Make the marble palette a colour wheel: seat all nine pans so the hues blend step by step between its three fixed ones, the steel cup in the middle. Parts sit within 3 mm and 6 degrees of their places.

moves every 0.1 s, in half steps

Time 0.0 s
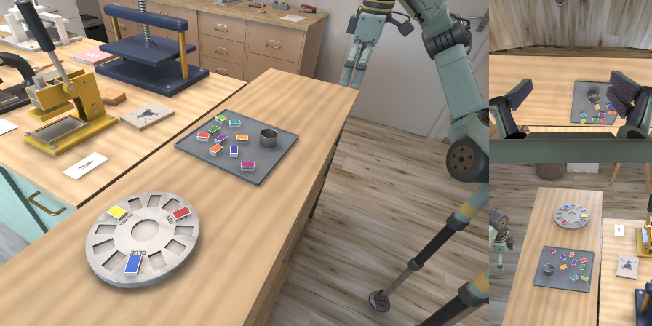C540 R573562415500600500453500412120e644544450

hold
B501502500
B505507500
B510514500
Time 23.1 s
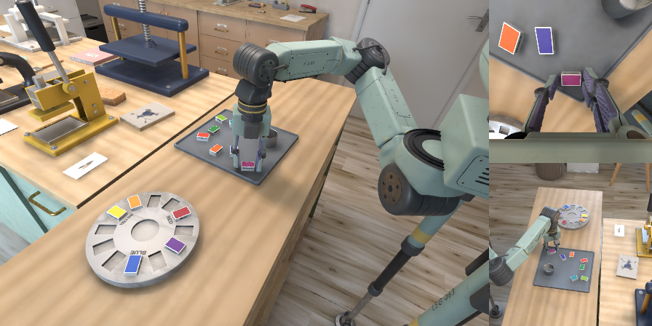C540 R508607382500600500600500500044e584558430

hold
hold
hold
hold
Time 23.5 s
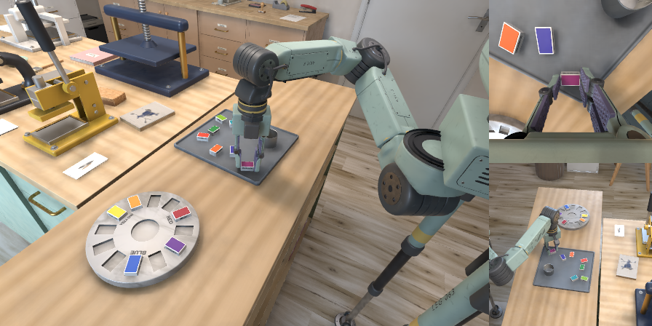C540 R508607382500600500600500500033e584558430

hold
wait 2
R500480500
R500458497
R490452481
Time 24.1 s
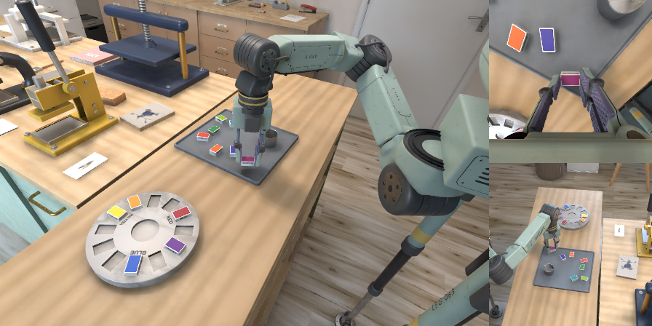C540 R508601382500600500600500500033e584556429

R476458464
R463472441e430494482
R453484423500498500500e404510479
R449496416e407498467
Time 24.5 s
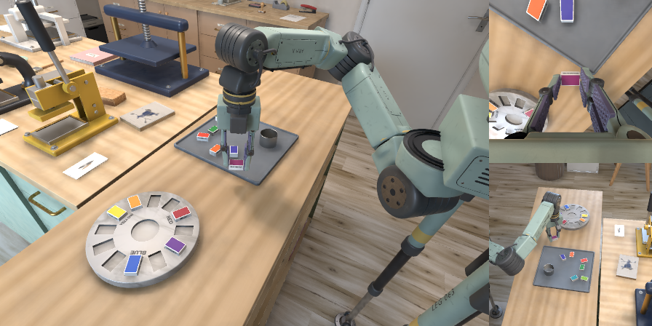C540 R499596368500600500600500501033e570553425

R449498413e412488458
R450500414e407508459
R449502416e409514455
R448502414499498501500e419502445
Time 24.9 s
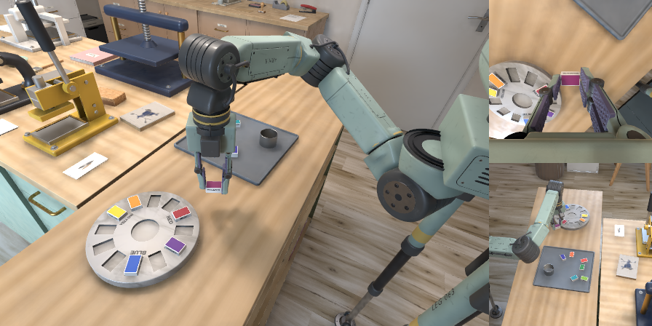C540 R488596349501600500600499501033e550554416

R449502416
R452506419
R457512430
R468518450
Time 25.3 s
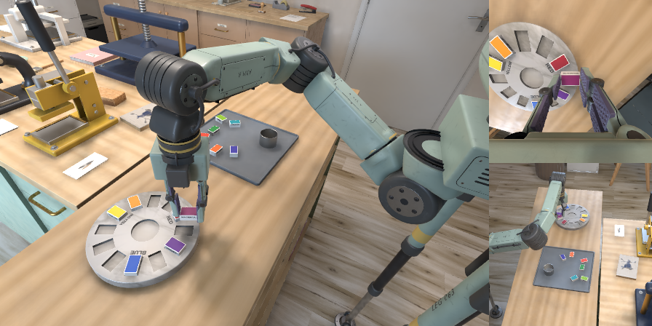C540 R479597334500600500600500502033e535552403

R481522471
R490516487
hold
hold
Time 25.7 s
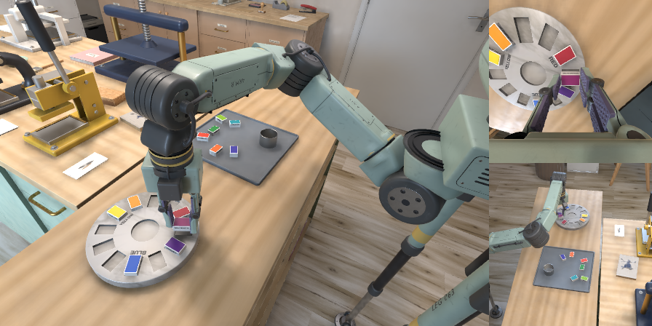C540 R476600330500600500600500502033e532553400

hold
R500500500
R500502500
R500508500
R500516500
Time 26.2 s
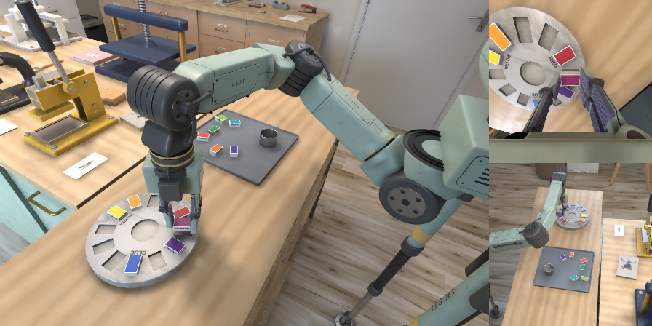C540 R476601330500600500600500502033e532553400

R500518500
R500514500
R500510500
R500508500
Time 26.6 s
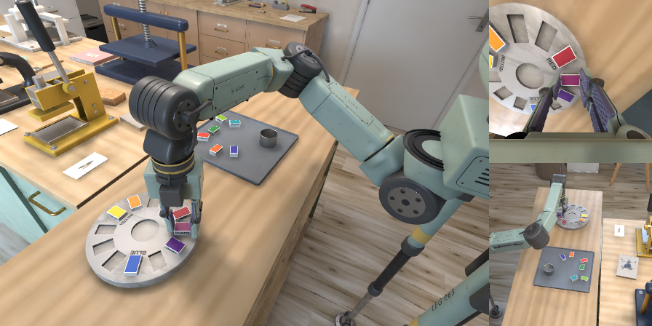C540 R476604330500600500600500502033e532554401

R500506500
hold
hold
R500500500500498500510
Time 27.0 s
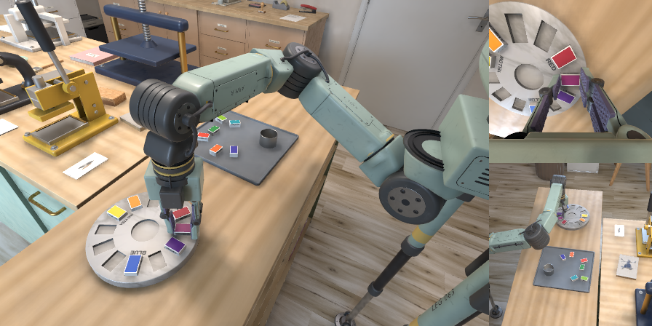C540 R476605330500600500600500502033e532555401

hold
hold
hold
hold
hold
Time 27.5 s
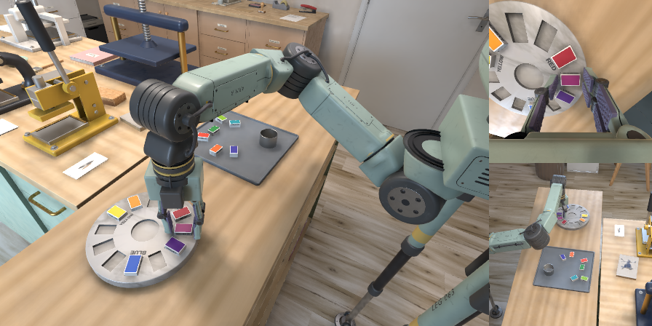C540 R476605330500600500600500503044e532555401

R500478500
R503460506
R508464531e517494514
R512482561
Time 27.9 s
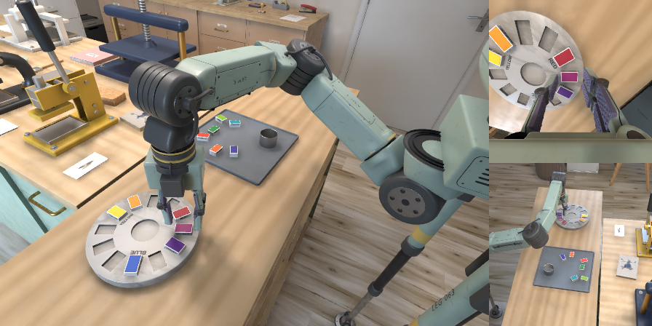C540 R477599333499600500600501503044e534553402

R517494587501498499500
R521498599501496499500
R522498604500496500500
R522500606500496500500e561522557
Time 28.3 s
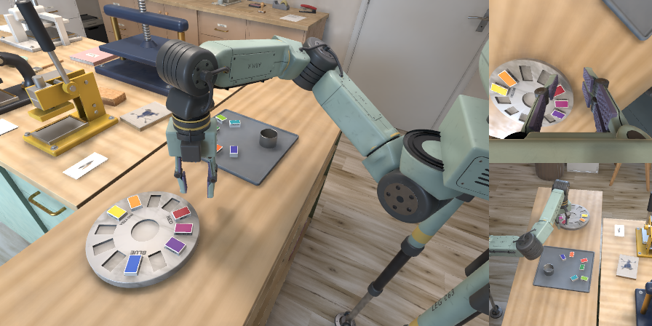C540 R481598353499600500600501505044e546555414

R522500606501496499500
R521500605501496499500
R521500605500496500500
R522500606500496500500
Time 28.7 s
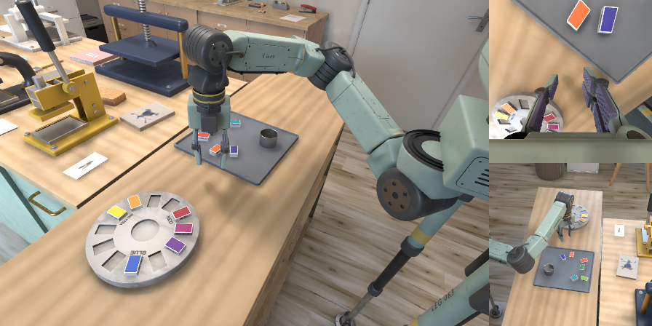C540 R486598377499600500600501508044e560560424

R522500604501496499500
R522502604e549522528
R521502605501498499500e551518523
R521500605500496500500e556492512
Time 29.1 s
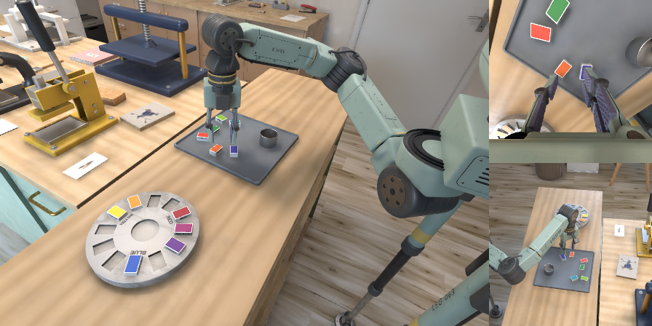C540 R492598400500600500599500510044e572564430

R522498606e555486508
R522498604503496500500
R520502598501496499500
R517502589500496500500
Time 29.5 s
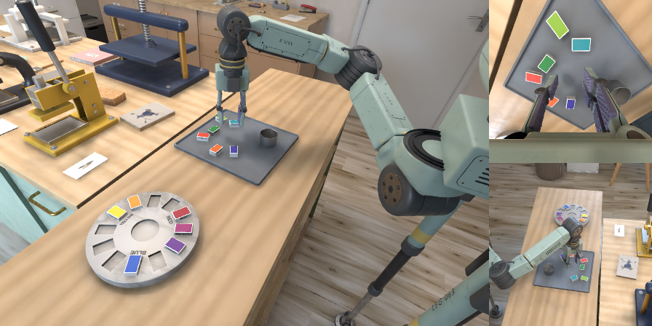C540 R496598420500600500599500513044e582563432

R516502571
R511504548
R505502526
hold
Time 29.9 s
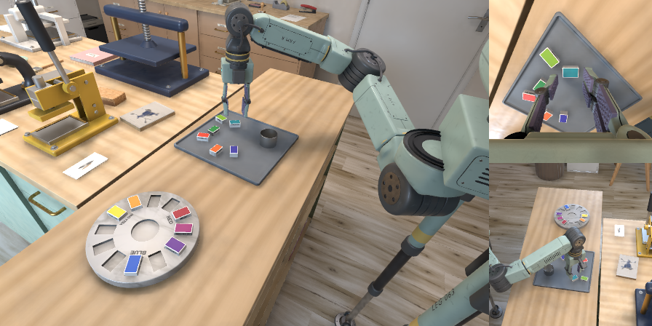C540 R499598434500600499599500514044e585565433

hold
hold
R499520499
R499536499e508506503
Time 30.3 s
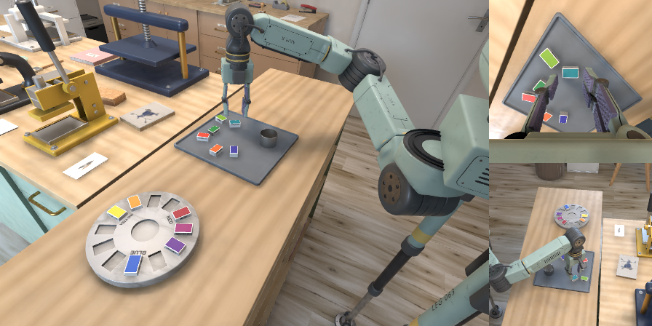C540 R499600433500600500599500514043e586565433

R499538499e513494499
R500528500e510494499
R501518499
R500510500500498500500
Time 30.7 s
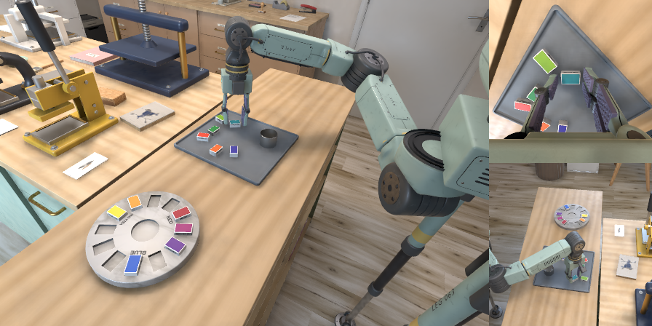C540 R499606433500600500599500514044e587565433

R500504500
R500502500
R500500500500500500487
hold
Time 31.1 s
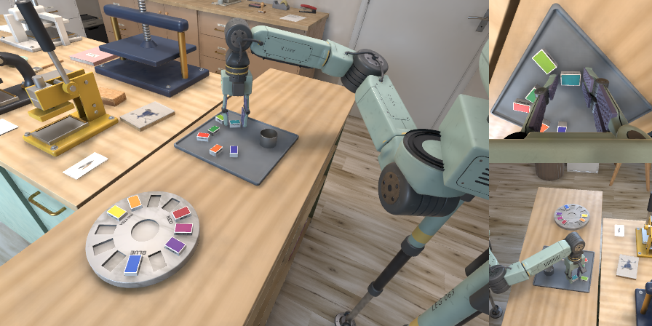C540 R499607433500600500599500515043e587565433

hold
hold
hold
hold
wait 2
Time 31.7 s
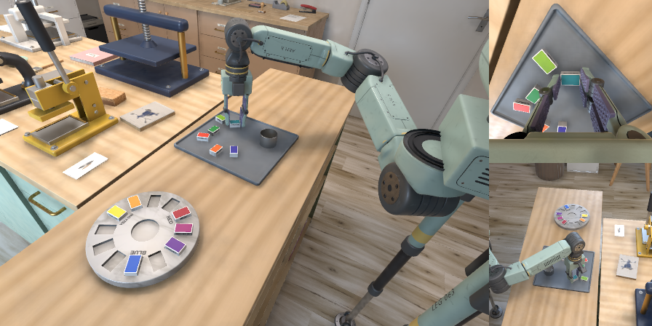C540 R499607433500600500599500515033e587565433

R500480500
R499458499500498500500
R493454484501484501500
R486462469500466500500
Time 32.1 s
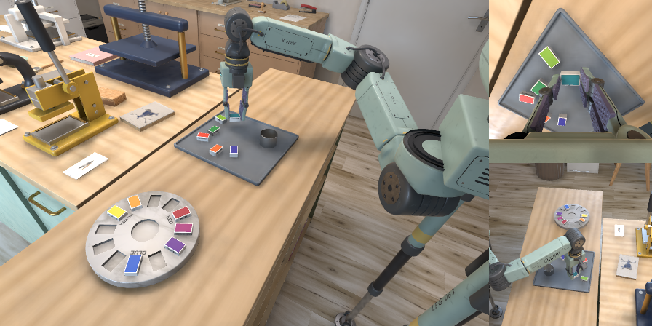C540 R499600432500600500598500520033e586562432

R480472450500450500500
R473482435500438500500
R470492423500430500500
R469498425500430500500
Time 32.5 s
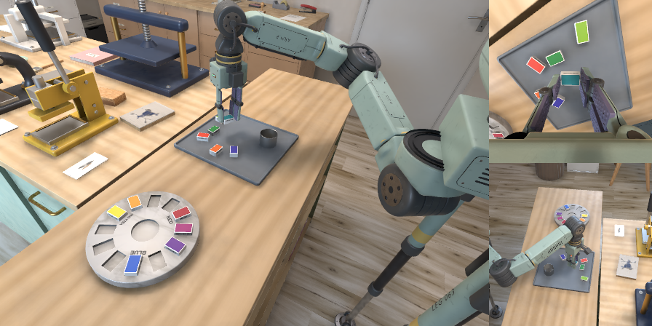C540 R493596419500600500580500560033e579561431

R467500423500428500500
R469500425500428500500
R469500425500428500500
R470500426500430500500e456490481
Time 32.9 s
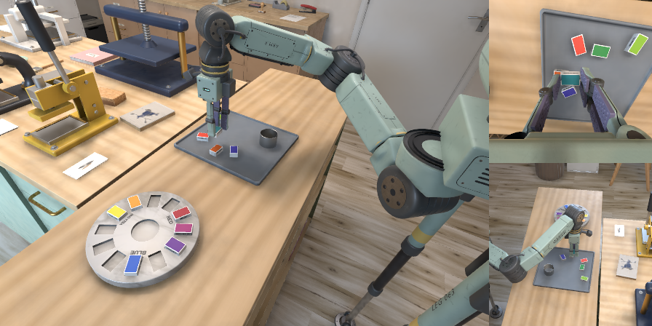C540 R486596402500600501536499593033e567563429

R470502426499430501500e456486478
R469500425499428501500
R469500425500428500500
R469500425500428500500
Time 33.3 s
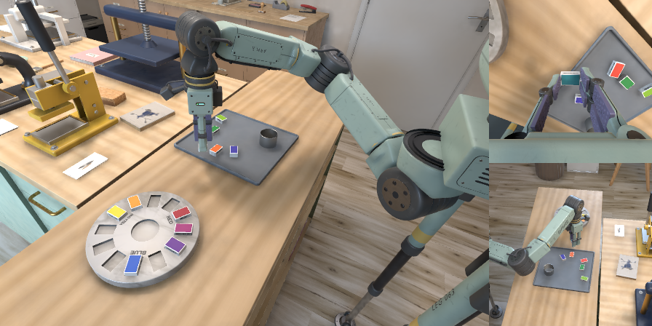C540 R480596388500600500490500600033e556562424

R469500425499426501500
R470500426499428501500
R470500426500430500500e448494461
R470500426500430500500e455480457
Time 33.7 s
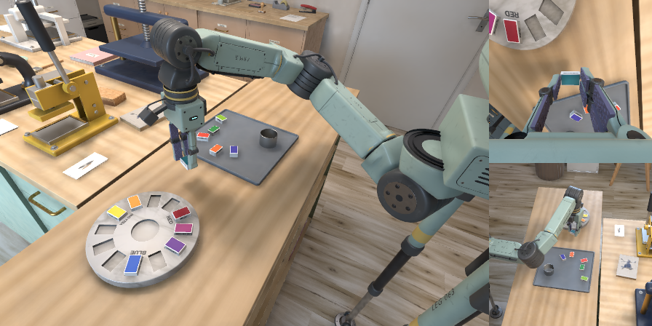C540 R472596369500600500434500575033e544563416

R470500426500428500500
R470500426499428501500
R469500425499428501500
R467500426500428500500
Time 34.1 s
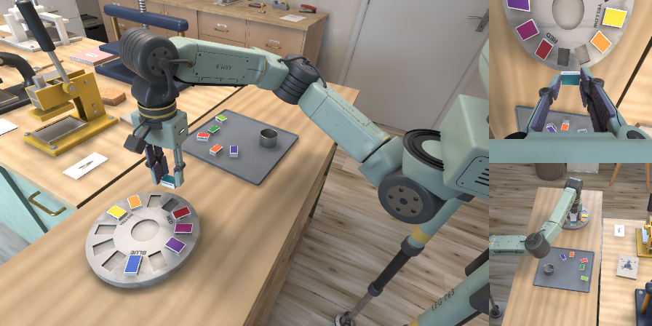C540 R466596355500600499407500536033e533562406

R469500425500428500500
R469500425499428501500
R469500425499426501500
R469500425501426501500
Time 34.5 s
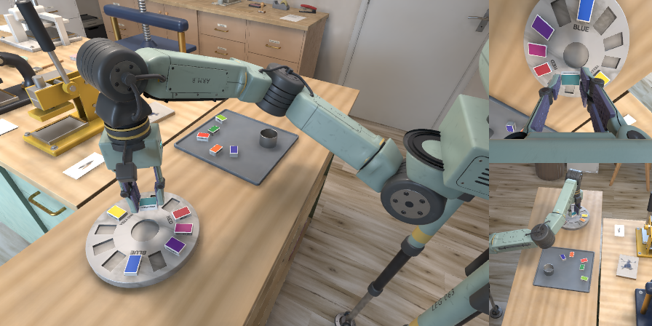C540 R458596337501600499403500475033e522564393

R470502423501426501500e466492430
R469504425499428501500e473486432
R471506430499432501500
R474512439499438501500
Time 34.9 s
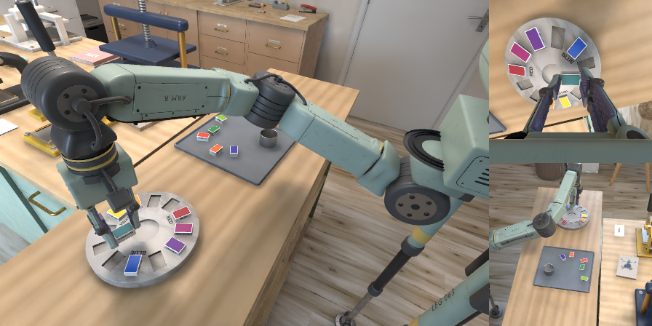C540 R452596322501600500425500433033e515563378

R482518456499452501500
R489522474500466503500
R496514490500482503500
R499504496
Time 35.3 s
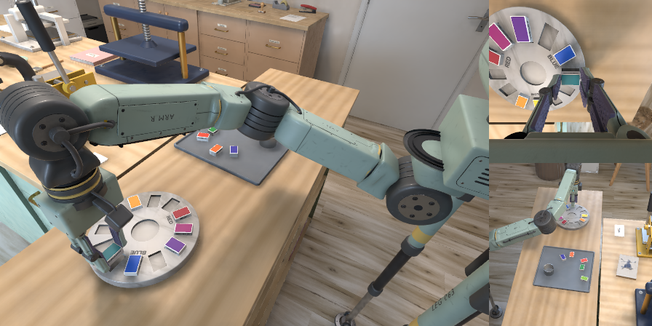C540 R448600314500600500452500412033e512565372

R500500500500500500500
hold
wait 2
R500508500
R501516501
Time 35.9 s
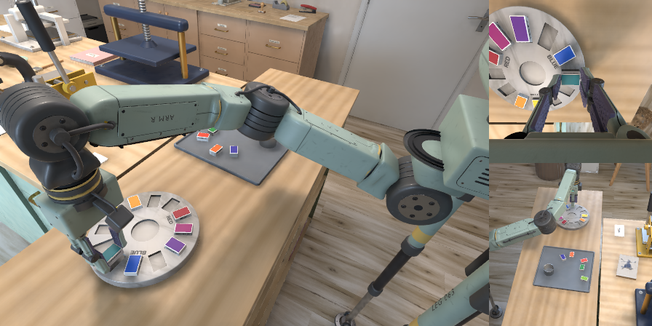C540 R448600314500600500452500412033e512566372

R500518503
R499514501
R499512499
R500510500
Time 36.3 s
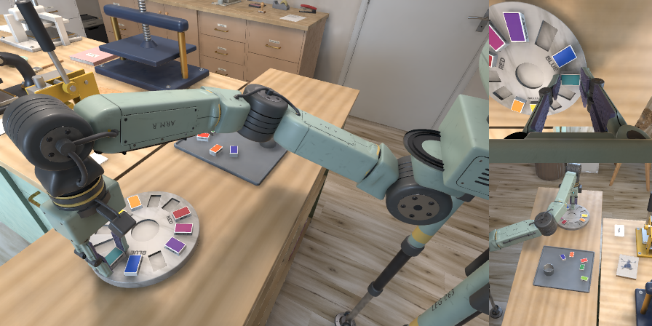C540 R448604314500600500452500412033e512567373

R500506500
hold
hold
R500500500500500500510
hold
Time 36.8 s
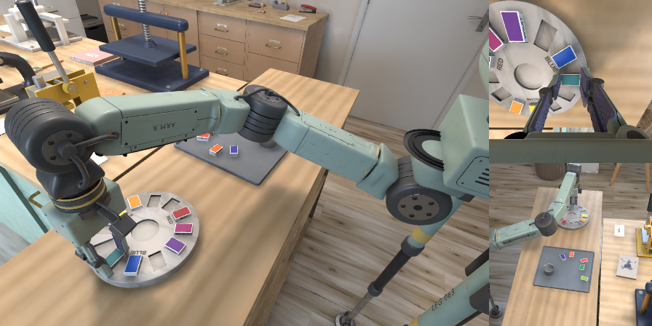C540 R448605314500600500452500412033e512568374

hold
hold
hold
hold
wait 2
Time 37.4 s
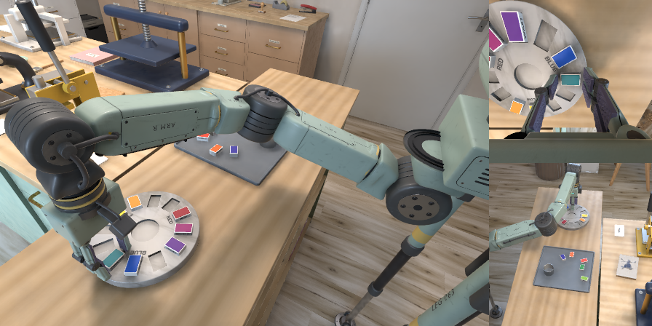C540 R448605314500600500452500412043e512568374

R500480500
R504460504
R517464526500496500500
R532480556500492500500
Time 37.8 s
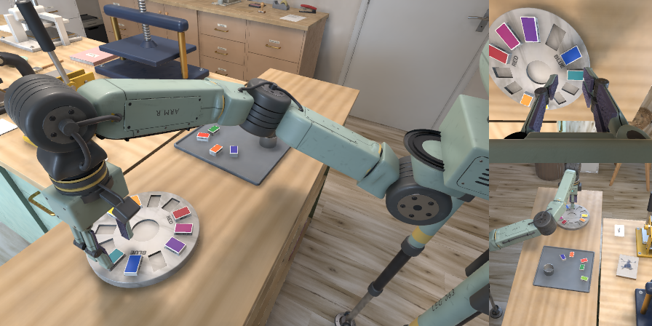C540 R451599318500600500453500411044e513565375

R547490580500488500500
R555496591500484500500
R558498597500482497500e561484597
R558500597500482497500e567480589
